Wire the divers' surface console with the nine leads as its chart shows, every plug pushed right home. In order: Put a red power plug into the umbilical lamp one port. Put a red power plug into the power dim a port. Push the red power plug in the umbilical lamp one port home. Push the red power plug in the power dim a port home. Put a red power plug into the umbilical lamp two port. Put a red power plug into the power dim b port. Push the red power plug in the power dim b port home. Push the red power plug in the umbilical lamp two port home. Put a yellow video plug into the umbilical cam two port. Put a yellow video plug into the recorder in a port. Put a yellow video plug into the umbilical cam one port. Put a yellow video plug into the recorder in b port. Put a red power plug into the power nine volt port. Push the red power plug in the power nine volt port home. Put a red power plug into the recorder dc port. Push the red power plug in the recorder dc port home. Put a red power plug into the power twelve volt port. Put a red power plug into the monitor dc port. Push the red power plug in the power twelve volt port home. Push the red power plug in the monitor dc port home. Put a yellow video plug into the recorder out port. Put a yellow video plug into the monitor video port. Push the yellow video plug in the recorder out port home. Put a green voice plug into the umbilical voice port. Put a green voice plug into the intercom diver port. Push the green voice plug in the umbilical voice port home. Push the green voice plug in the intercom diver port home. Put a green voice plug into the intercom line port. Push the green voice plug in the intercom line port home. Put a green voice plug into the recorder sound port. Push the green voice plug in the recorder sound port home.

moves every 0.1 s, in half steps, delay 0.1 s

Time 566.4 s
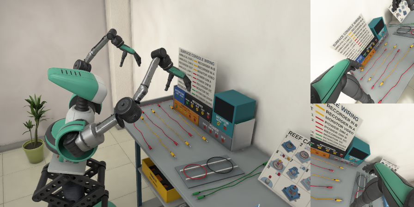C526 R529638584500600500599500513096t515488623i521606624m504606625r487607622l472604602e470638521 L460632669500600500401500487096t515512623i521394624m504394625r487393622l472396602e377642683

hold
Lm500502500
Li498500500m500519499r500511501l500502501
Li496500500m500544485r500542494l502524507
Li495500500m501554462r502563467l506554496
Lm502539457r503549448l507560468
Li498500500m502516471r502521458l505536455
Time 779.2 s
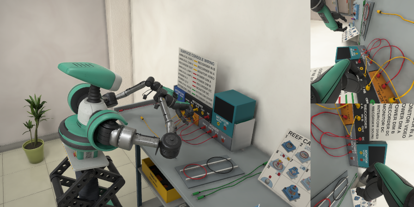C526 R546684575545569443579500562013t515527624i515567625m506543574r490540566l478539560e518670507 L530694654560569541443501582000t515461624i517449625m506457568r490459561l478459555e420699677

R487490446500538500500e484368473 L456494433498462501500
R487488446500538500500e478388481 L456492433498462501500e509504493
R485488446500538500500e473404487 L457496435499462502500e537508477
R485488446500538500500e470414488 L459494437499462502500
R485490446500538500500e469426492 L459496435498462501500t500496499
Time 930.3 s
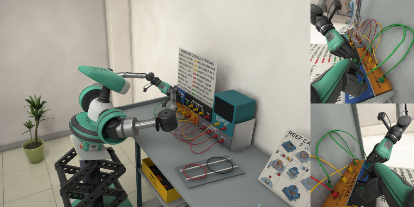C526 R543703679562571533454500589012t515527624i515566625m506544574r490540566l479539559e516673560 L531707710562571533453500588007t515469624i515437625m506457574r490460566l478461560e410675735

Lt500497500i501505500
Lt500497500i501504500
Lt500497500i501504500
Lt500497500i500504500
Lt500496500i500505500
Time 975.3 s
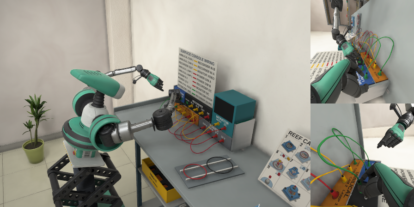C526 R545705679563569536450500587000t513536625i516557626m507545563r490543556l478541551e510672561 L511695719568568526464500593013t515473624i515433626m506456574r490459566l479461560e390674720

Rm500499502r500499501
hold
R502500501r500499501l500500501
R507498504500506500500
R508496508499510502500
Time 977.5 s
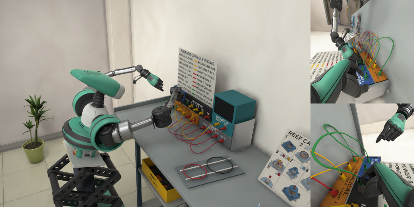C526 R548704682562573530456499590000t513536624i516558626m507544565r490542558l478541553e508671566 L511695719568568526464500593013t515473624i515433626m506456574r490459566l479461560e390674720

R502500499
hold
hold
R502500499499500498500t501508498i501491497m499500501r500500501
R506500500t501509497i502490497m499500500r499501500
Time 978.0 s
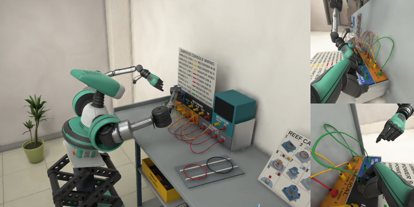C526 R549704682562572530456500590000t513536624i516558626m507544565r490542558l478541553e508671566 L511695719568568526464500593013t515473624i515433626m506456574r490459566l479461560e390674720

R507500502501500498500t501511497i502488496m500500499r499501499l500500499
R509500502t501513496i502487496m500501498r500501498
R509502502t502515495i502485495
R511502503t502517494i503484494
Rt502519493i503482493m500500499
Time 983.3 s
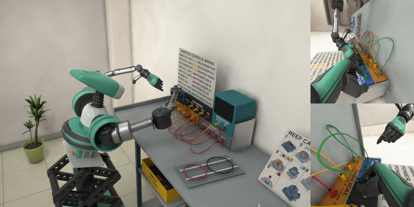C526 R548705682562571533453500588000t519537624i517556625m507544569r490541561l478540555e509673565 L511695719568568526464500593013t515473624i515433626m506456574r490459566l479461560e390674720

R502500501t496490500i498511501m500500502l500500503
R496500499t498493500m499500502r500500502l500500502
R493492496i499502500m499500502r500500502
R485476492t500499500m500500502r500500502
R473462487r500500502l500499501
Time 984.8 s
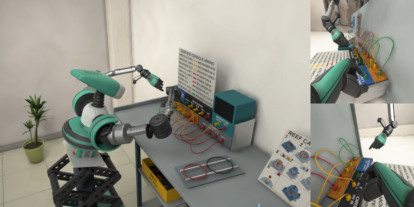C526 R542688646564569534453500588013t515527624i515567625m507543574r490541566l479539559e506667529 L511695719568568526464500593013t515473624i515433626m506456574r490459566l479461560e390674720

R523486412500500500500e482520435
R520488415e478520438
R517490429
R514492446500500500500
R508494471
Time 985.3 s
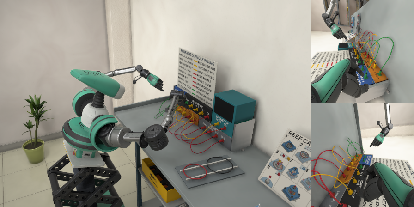C526 R547685626565568535453499588013t515527624i515567625m507543574r490541566l479539559e500672514 L511695719568568526464500593013t515473624i515433626m506456574r490459566l479461560e390674720

hold
R500500500
hold
L496498499
L477486500
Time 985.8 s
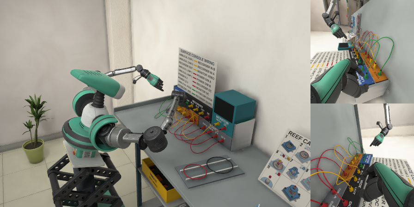C526 R547685625564568535453500588013t515527624i515567625m507543574r490541566l479539559e500672514 L511695719568568526464500593013t515473624i515433626m506456574r490459566l479461560e390674720

L457472504
L437460505
L426456504
L432460503
L449468502e461502494
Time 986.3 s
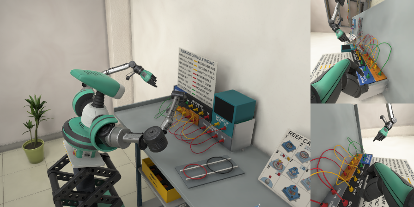C526 R547685625564568535453500588013t515527624i515567625m507543574r490541566l479539559e500672514 L495686720568568527464500593013t515473624i515433626m506456574r490459566l479461560e378677720

L471482502
hold
L500500500
hold
hold
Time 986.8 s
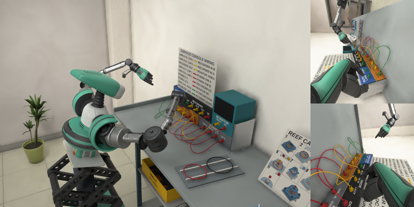C526 R547685625564568535453500588013t515527624i515567625m507543574r490541566l479539559e500672514 L492683720568568526464500593013t515473624i515433626m506456574r490459566l479461560e375676719

hold
hold
L499498498
hold
L498498501
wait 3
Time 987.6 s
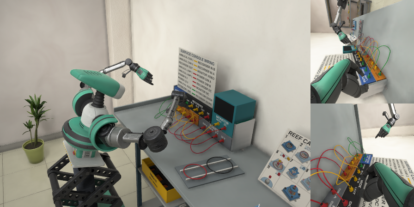C526 R547685625564568535453500588013t515527624i515567625m507543574r490541566l479539559e500672514 L492683720568568526464500593013t515473624i515433626m506456574r490459566l479461560e375676719

hold
hold
hold
hold
hold
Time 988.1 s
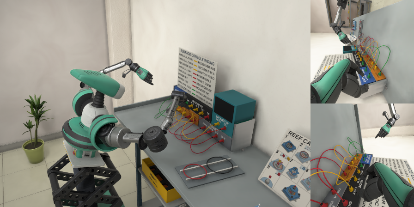C526 R547685625564568535453500588013t515527624i515567625m507543574r490541566l479539559e500672514 L492683720568568526464500593013t515473624i515433626m506456574r490459566l479461560e375676719

hold
hold
hold
hold
hold
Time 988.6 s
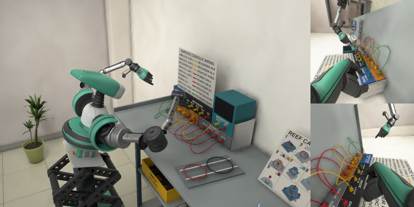C526 R547685625564568535453500588013t515527624i515567625m507543574r490541566l479539559e500672514 L492683720568568526464500593013t515473624i515433626m506456574r490459566l479461560e375676719

done
